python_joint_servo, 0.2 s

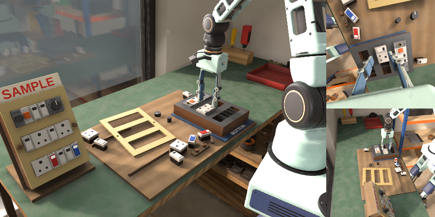R joints 44 23 13 114 -7 43 -106, 395 -236 117, 0 0 -100, 98 -18 0, 54. Torso joints 385. Base. Camera -5 668 611, 48 -73 -49, -83 -56 2
arm.servo_j([0.763, 0.402, 0.222, 1.994, -0.120, 0.756, -1.856])
arm.gripper.move(0.054)
torso.move(0.385)
base.move(0.000, 0.000, 0.000)

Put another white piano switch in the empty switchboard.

arm.servo_j([0.702, 0.327, 0.243, 2.087, -0.109, 0.740, -1.776])
